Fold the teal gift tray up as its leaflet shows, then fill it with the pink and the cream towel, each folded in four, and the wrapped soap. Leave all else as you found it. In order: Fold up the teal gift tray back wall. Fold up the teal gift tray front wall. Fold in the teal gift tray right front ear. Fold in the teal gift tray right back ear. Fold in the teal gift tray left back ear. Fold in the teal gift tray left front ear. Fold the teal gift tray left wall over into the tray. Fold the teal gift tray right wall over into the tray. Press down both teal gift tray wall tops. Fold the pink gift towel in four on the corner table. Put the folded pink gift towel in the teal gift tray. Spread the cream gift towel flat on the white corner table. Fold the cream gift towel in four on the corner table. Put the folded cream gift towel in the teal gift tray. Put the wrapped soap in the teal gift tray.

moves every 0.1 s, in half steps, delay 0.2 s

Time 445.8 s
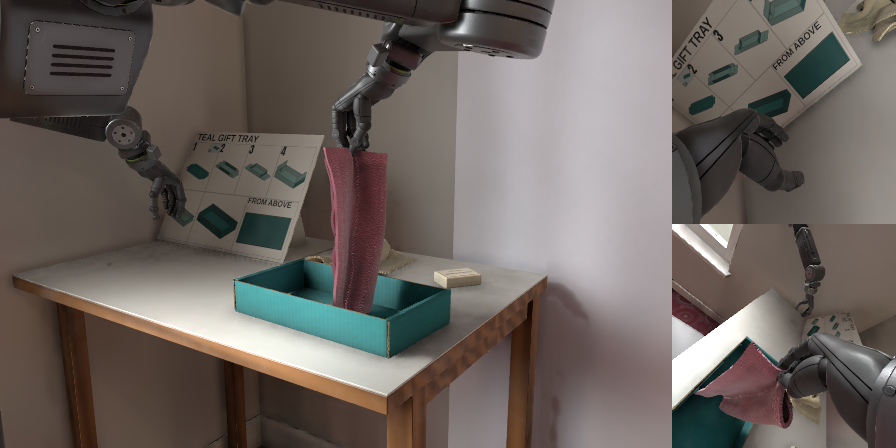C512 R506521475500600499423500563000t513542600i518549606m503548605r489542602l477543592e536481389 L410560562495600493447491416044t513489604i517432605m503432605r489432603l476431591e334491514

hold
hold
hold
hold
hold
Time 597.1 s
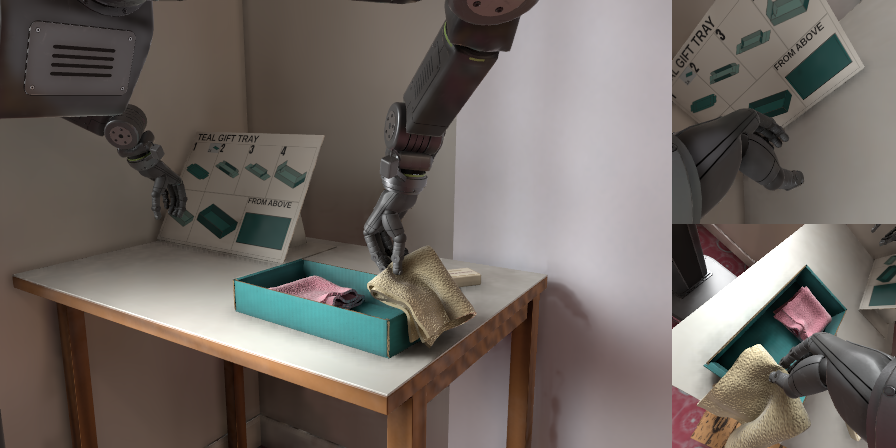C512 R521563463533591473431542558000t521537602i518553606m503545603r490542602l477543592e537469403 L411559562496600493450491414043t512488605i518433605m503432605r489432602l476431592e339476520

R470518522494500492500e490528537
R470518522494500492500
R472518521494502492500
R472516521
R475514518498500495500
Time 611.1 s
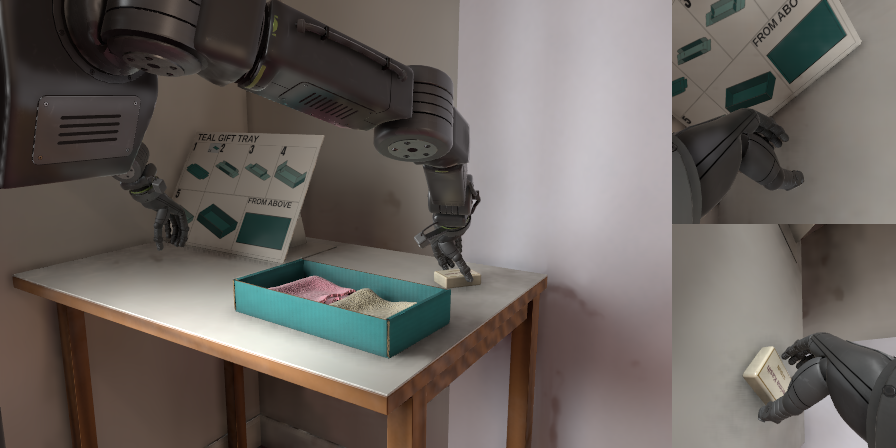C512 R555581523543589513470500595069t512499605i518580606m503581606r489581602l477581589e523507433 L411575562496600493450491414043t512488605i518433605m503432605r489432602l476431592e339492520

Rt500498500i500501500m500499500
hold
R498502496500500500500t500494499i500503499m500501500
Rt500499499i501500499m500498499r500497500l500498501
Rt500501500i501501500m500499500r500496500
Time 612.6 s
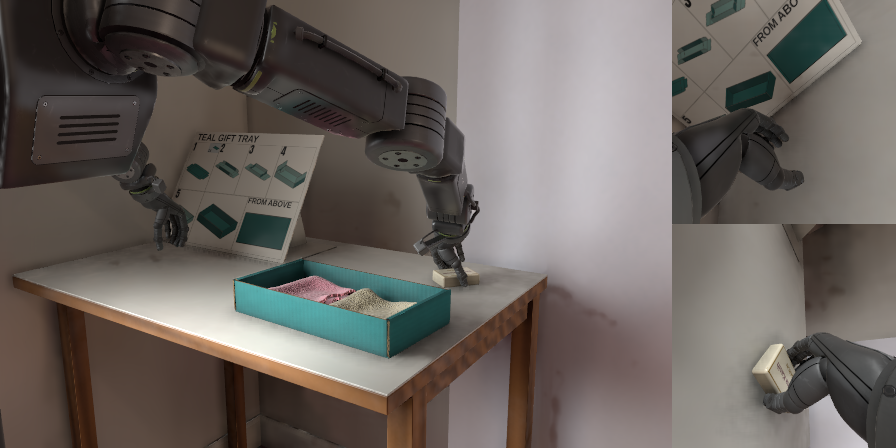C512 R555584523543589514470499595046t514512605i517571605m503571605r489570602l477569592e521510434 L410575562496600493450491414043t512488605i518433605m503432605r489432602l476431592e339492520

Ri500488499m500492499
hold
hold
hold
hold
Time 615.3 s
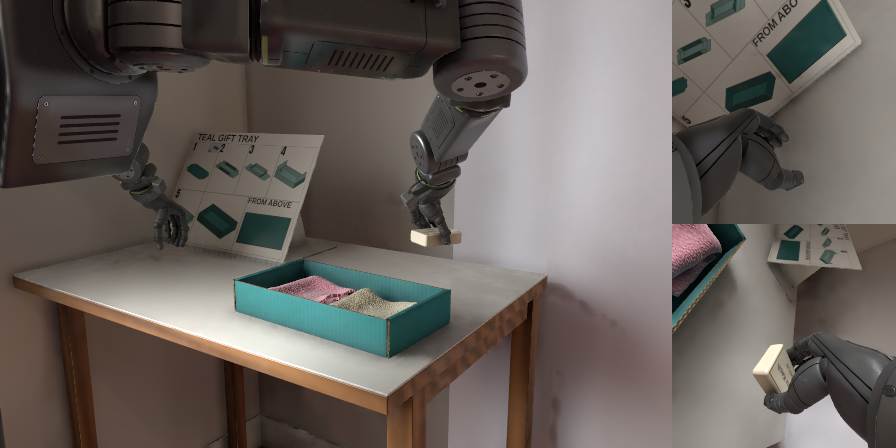C512 R542560505541589520455500589045t513513605i517570605m504570605r489571602l477565592e536489409 L411575562496600493450491414043t512488605i518433605m503432605r489432602l476431592e339492520

R459498446500482500500
R457500447499482503500
R456500445499484503500
R456500445500484500500
R454502446500484500500
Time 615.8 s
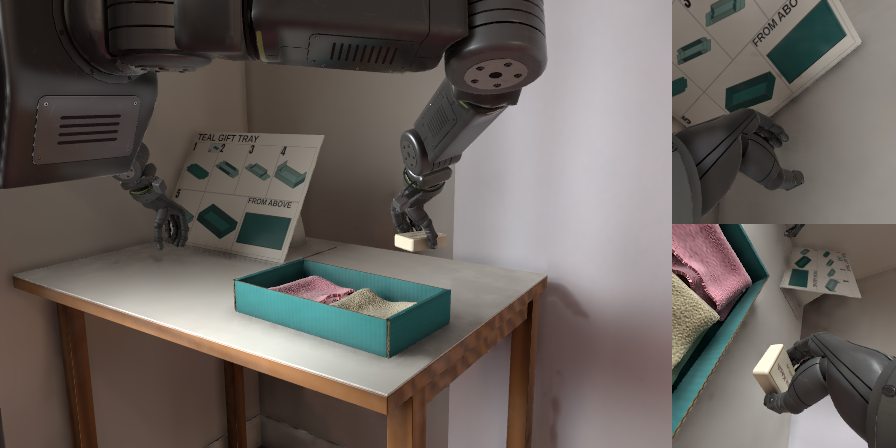C512 R534559494538589525445500583045t513513605i517570605m504570605r489571602l477565592e537487399 L411575562496600493450491414043t512488605i518433605m503432605r489432602l476431592e339492520

R455502448500482500500
R455502448500482500500
R456502450500482500500
R458502449500482500500
R459502452498482501500
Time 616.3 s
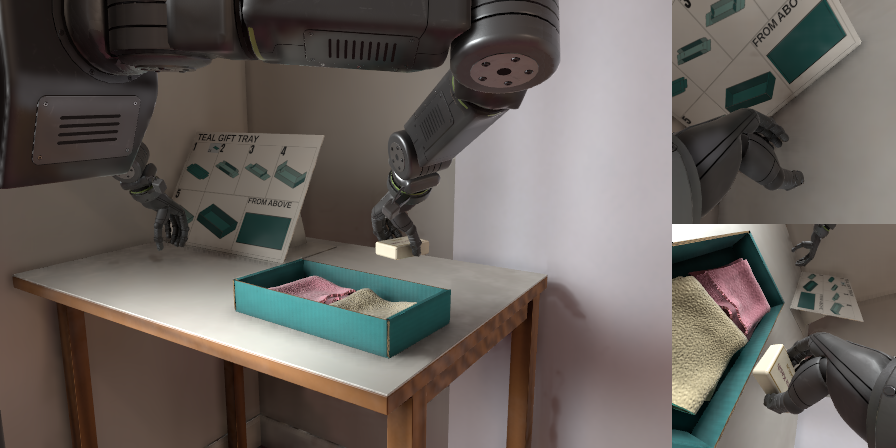C512 R525560484535589530435500576045t513513605i517570605m504570605r489571602l477565592e537486390 L411575562496600493450491414043t512488605i518433605m503432605r489432602l476431592e339492520

R460502454498484501500
R463506457499484503500
R466510458501486502500
R470516463501486502500
R475524467500488500500
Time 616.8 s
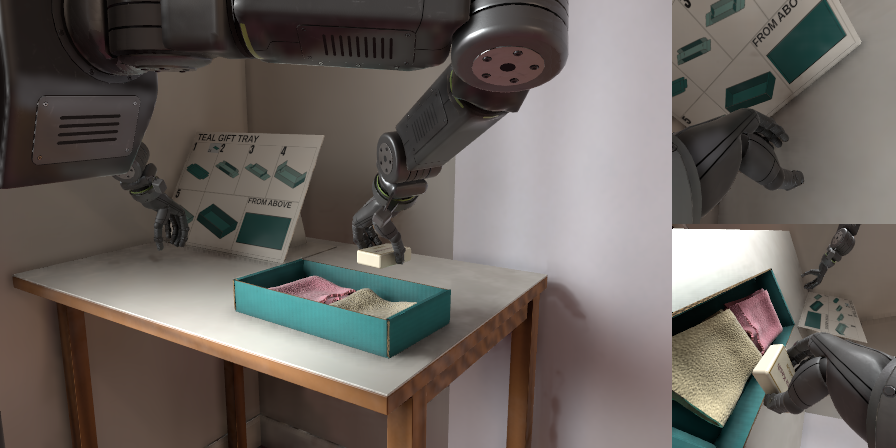C512 R518561476531589533428500569045t513513605i517570605m504570605r489571602l477565592e536486383 L411575562496600493450491414043t512488605i518433605m503432605r489432602l476431592e339492520

R480530474
R482532479500494500500
R486530482500494500500
R487526486
R491520489500496500500
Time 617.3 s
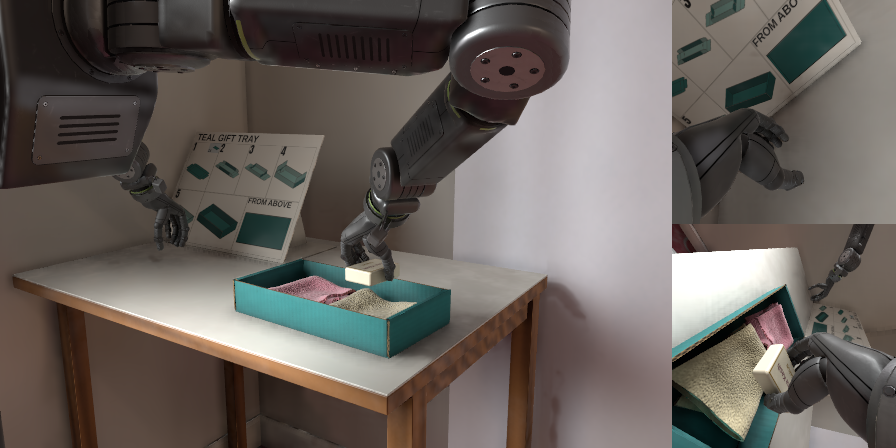C512 R513566470528589535422500563045t513513605i517570605m504570605r489571602l477565592e536488380 L411575562496600493450491414043t512488605i518433605m503432605r489432602l476431592e339492520

hold
hold
hold
R499500498
hold
hold
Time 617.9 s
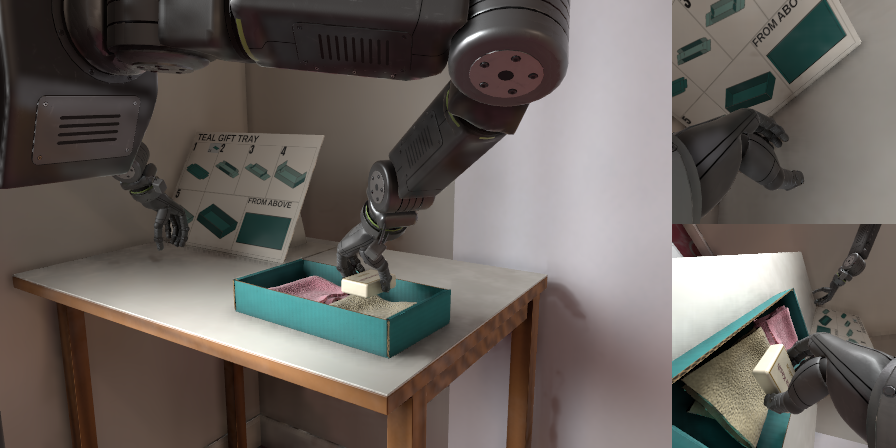C512 R511569468528589536421500561045t513513605i517570605m504570605r489571602l477565592e536489380 L411575562496600493450491414043t512488605i518433605m503432605r489432602l476431592e339492520

Rt501517497i500490500r501499499
R497500499
R497502499
R497504499
R499510498
R498514496
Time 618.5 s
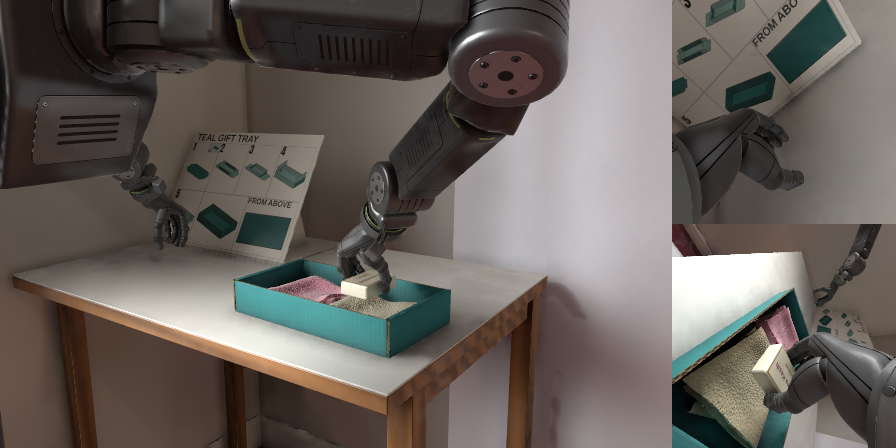C512 R512570468528589536421500561045t514513605i517570606m504570605r490571602l477565592e536489380 L411575562496600493450491414043t512488605i518433605m503432605r489432602l476431592e339492520

R498516496
R497516499
R497516499
R497518499
R499518498
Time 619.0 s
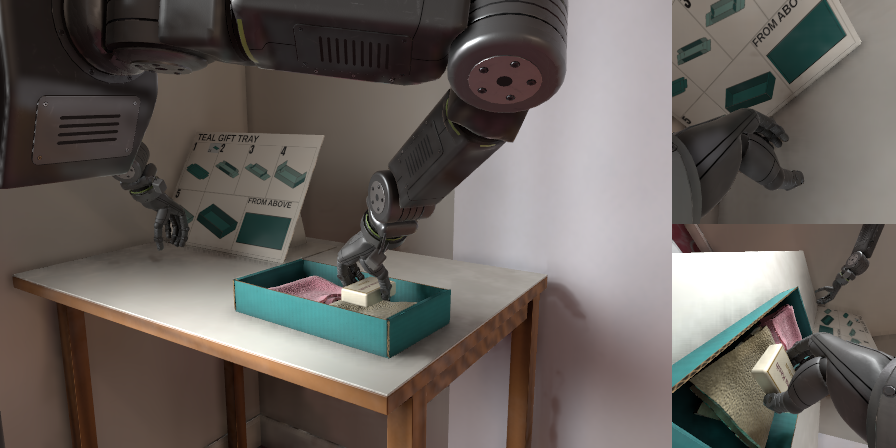C512 R511573468528589536421500561045t514513605i517570606m504570605r490571602l477565592e536490381 L411575562496600493450491414043t512488605i518433605m503432605r489432602l476431592e339492520

R499518498
R499518498
R499516498
R497516499
R497514499i500487498m500492499r500497500l500499500
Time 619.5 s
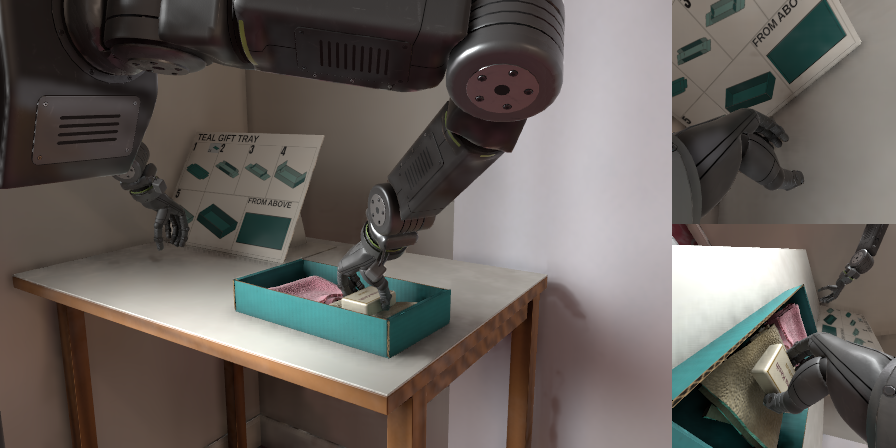C512 R512576468528589536421500561045t514513605i517570606m504570605r490571602l477565592e536492383 L411575562496600493450491414043t512488605i518433605m503432605r489432602l476431592e339492520

R497512499
hold
hold
hold
Rm500492499r500498500
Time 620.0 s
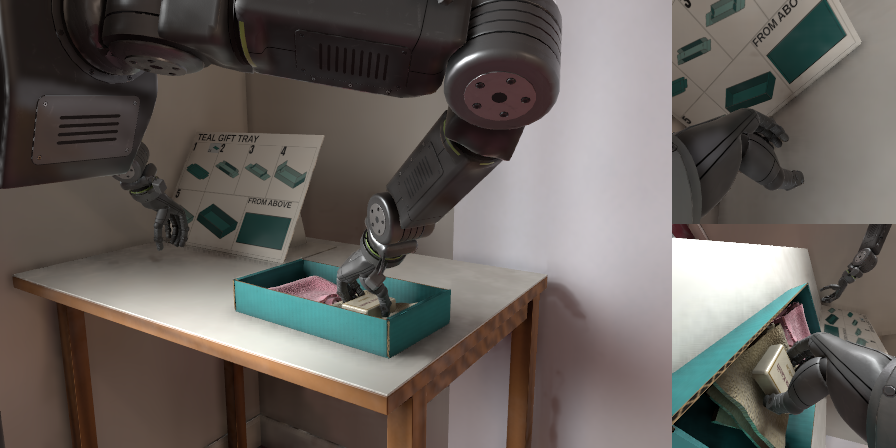C512 R511579468527589536421500561045t514512605i517569605m504569605r490570602l477564592e536494383 L411575562496600493450491414043t512488605i518433605m503432605r489432602l476431592e339492520

Rt500513498i500491499m500494499l500501500
Rt499504500i500497500m500498500r500500501l500506500
Rt499497500i501502500m500502500r500502500l500510500
Rt500496500i501503500m500503500r500503500
Rr500502500
Rt501497500i500502500
Rt500499500
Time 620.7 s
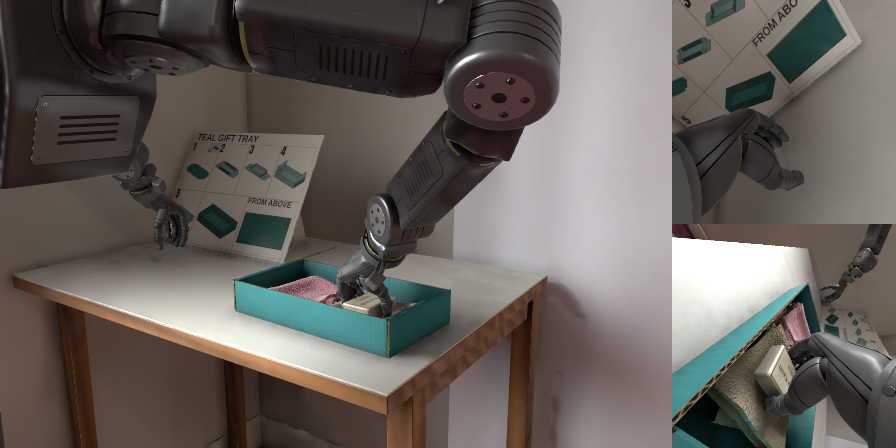C512 R511579468528589536421500561050t512509605i518571605m503571605r490571602l477573592e536494384 L411575562496600493450491414043t512488605i518433605m503432605r489432602l476431592e339492520

Rt500497500i500504500m500502500r500502500l500502500
Rt500497500i500505500m500503500r500503500
R499498498l500502499
Ri500503500
Rt500497500i500504500m500502500r500502500l499504499
Rm500502500
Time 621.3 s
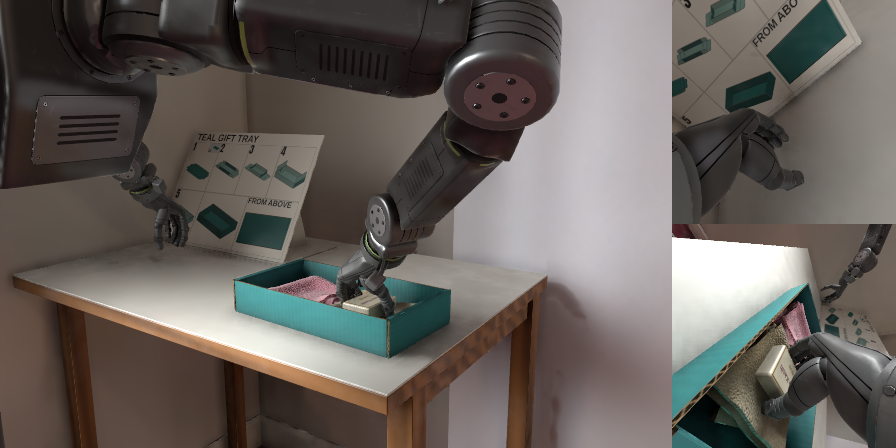C512 R511579468528589536421500561057t512505605i518575605m503574605r490575602l477575592e536494383 L411575562496600493450491414043t512488605i518433605m503432605r489432602l476431592e339492520

R499496498
R500494500
R497490499m500501500r500501500
R497482499i500499500
R497474499t500499500r500501500e503480501
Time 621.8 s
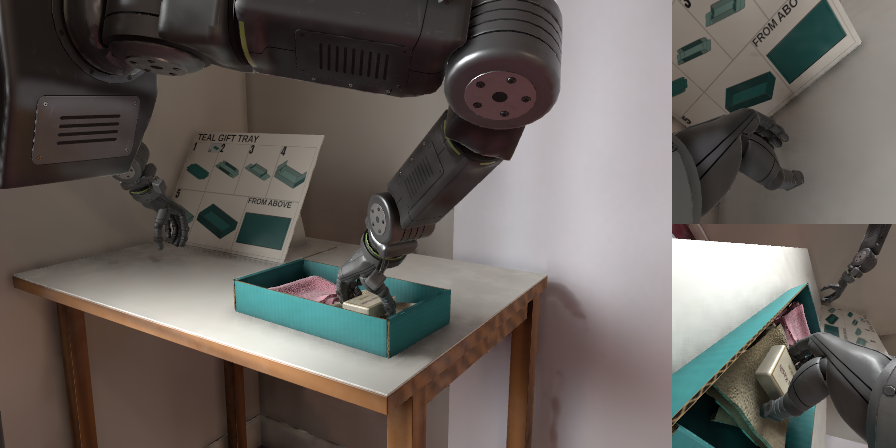C512 R511579468527589536421500561063t512502605i518579605m503576605r490577602l477578591e536493383 L411575562496600493450491414043t512488605i518433605m503432605r489432602l476431592e339492520

R499464498e503474497
R499454498t500497500i500501500m500502500r500502500l500503499
R501446497498502501500r500502500
R500440496496502502500t500497500i500503500m500503500r500503500l500503499e497480473
R505436491495504502500m500503500r500503500l500502499
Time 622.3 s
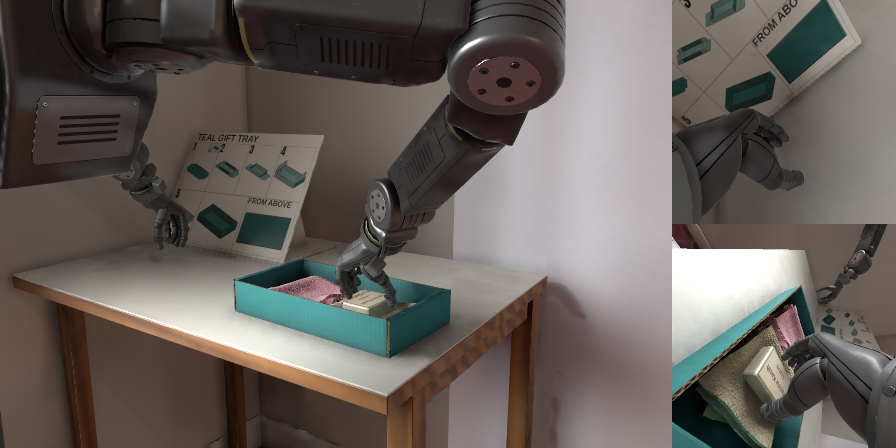C512 R512574468528589536421500561065t512501605i518578605m503578605r490578602l477578590e536490382 L411576562496600493450491414043t512488605i518433605m503432605r489432602l476431592e339492520

R509436485495506504500t500498500i500503500m500503500r500503500l500502499
R511438480495506504500t500497500i500503500m500503500r500503500l500503499
R513440479495506504500m500503500r500503500
R516446477495506504500t500498500i500502500l500503499
R518452477495506504500t500498500m500502500r500502500l500502499
